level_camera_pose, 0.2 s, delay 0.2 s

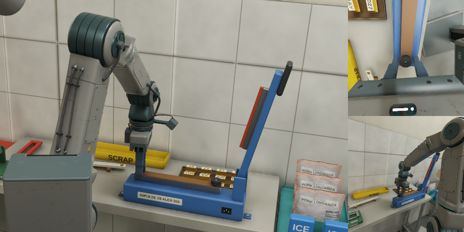R -62 660 1277, 0 100 0, -9 0 -100, 36. Base. Camera 1602, 2 36 93, 100 -5 0
R484665569500600500491500400036 B500500500

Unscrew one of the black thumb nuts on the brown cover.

R484665569500600500428500431000
